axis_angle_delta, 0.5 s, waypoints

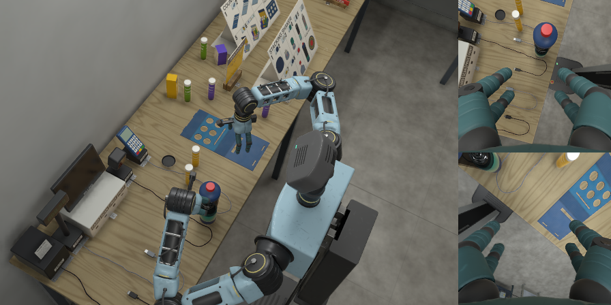R 379 -249 300, 1 0 -100, 68 -73 1, 92, tips 19 -54 131, 19 54 131, -19 55 131, -19 -55 131. L 374 105 380, 12 -42 -90, -97 -26 0, 60, tips 19 38 131, 19 -38 131, -19 -38 131, -19 38 131. Base. Camera 31 694 1737, 20 -51 -84, -88 -47 7

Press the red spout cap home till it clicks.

right position: 0.0 0.0 0.0; gripper: 9.2; thumb: 0.0 0.0 0.0; index: 0.0 0.0 0.0; middle: 0.0 0.0 0.0; ring: 0.0 0.0 0.0
left position: 0.0 0.0 0.2; rotation: 0.25 0.89 -0.38 0.2; gripper: 6.1; thumb: 0.0 0.0 0.0; index: 0.0 -0.1 0.0; middle: 0.0 0.0 0.0; ring: 0.0 0.0 0.0
base: 0.0 0.0 0.0
